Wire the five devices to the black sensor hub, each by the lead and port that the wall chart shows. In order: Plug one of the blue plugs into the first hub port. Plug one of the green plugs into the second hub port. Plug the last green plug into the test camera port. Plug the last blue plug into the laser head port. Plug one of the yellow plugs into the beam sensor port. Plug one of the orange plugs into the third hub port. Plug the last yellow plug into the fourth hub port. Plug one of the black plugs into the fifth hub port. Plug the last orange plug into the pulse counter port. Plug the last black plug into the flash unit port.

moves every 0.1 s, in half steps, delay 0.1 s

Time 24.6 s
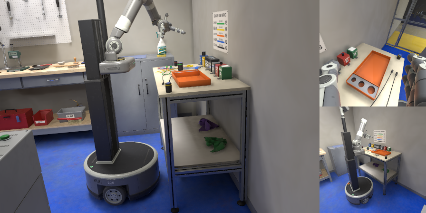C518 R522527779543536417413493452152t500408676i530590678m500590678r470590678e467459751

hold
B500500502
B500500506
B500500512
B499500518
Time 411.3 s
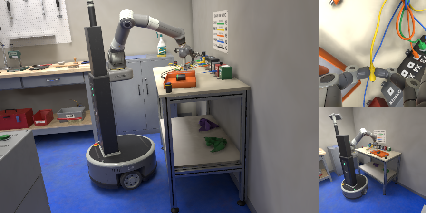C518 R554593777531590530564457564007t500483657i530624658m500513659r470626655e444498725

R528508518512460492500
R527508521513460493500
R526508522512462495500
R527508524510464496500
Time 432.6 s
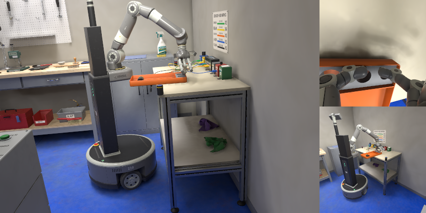C518 R536599726502596473507473404022t500477658i530625657m500522660r470622659e457481772

R551516508
R551516508
R551518508
R546518506t500492505
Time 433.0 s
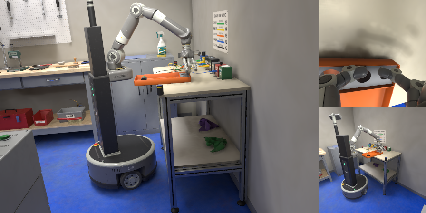C518 R544599726501596473506473404022t500476658i530625657m500522660r470622659e462484772

R541518506
R530518505
hold
hold
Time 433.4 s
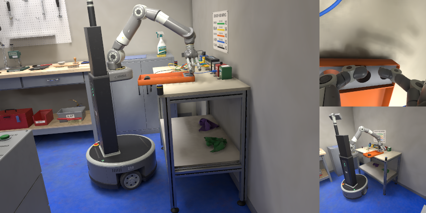C518 R550599727501596473507473404022t500476658i530625657m500522660r470622659e466487772

hold
hold
hold
hold
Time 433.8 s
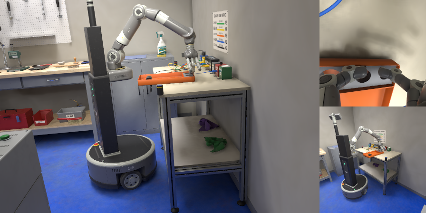C518 R550599727502596473507473404022t500476658i530625657m500522660r470622659e466487772

hold
hold
R521518505
R528518507
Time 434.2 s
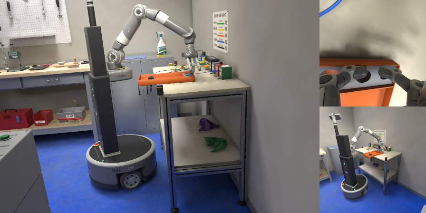C518 R550599727502596473507473404022t500476658i530625657m500522660r470622659e466487772

R535518506e527520497
R539518507e530524497
R545518507t500492505
R548518508
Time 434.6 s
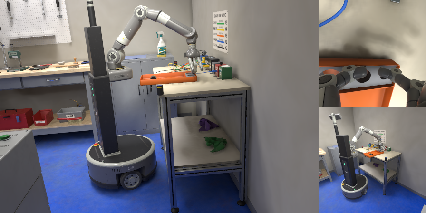C518 R554599727502596473507473404023t500476658i530625657m500522660r470622659e469489771

R548518508t500492505
R548518508
R548520508
R546520509
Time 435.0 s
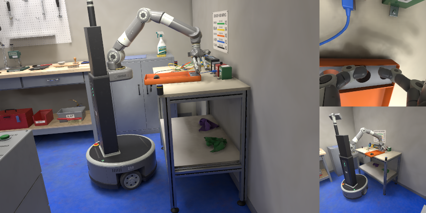C518 R562599728501596473506473404023t500476658i530625657m500522660r470623659e474494771

R541520509
R537520507
R530520505
R524520505
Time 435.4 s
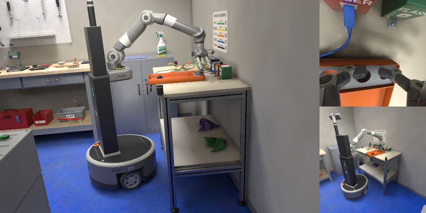C518 R568599728502596473506473404023t500476658i530625657m500522660r470623659e478498771

R513516505
R504514504t500493505
hold
hold
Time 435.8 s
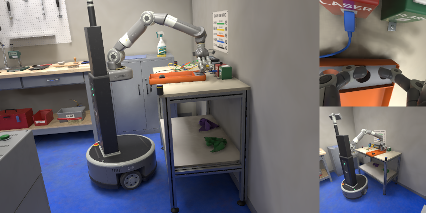C518 R570598728502596473506473404023t500475658i530625657m500522660r470623659e479499771

hold
Rt500494504
hold
hold
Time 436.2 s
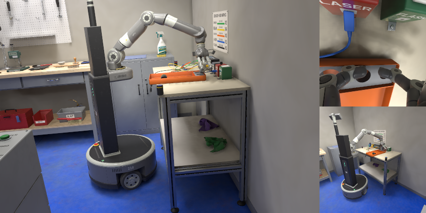C518 R570598728502596472506472404023t500475659i530625657m500522660r470623659e479499771

hold
Rt500495503
hold
hold
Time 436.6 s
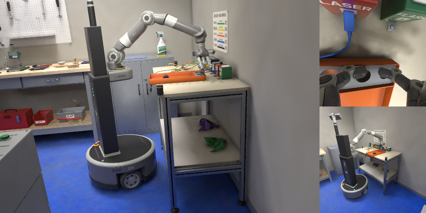C518 R570598728502596472506472404023t500475659i530625657m500522660r470623659e479499771

hold
hold
Rt500496503
hold
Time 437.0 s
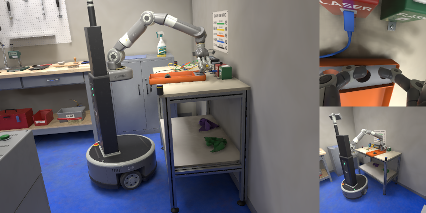C518 R570598728502596472506472404023t500475658i530625657m500522660r470623659e479499771

hold
hold
hold
hold
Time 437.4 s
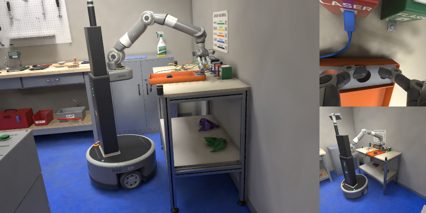C518 R570598728502596472506472404023t500476658i530625657m500522660r470623659e479499771

hold
hold
Rt500496502
hold
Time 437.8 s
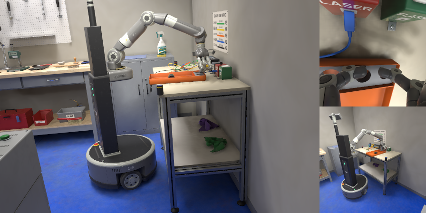C518 R570599728502596472506472404023t500476658i530625657m500522660r470623659e479499771

hold
Rt500496503
hold
hold
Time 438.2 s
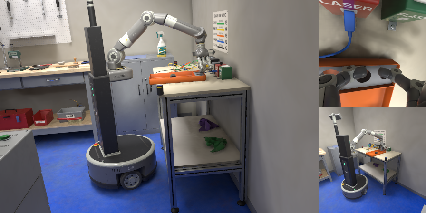C518 R570599729502596472506472404023t500476658i530625657m500522660r470623659e479499771

hold
hold
hold
Rt500497503
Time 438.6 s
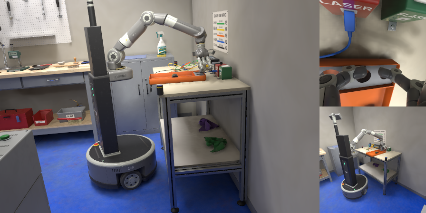C518 R570599729502596472506472404023t500476658i530625657m500522660r470623659e479499771

hold
hold
hold
hold
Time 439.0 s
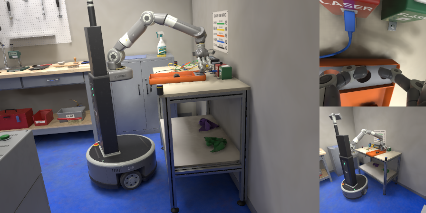C518 R570599729502596472506472404022t500476658i530625657m500522660r470623659e479499771

hold
Rt500496503
hold
hold
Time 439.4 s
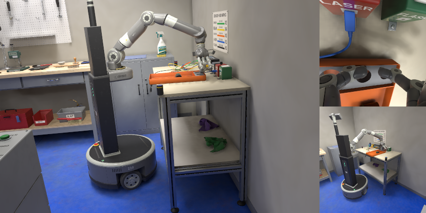C518 R570599729502596472506472404022t500476658i530625657m500522660r470623659e479499771

hold
hold
hold
hold
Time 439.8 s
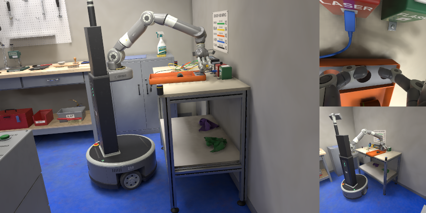C518 R570599729502596472506472404022t500476658i530625657m500522660r470623659e479499771

hold
hold
hold
hold
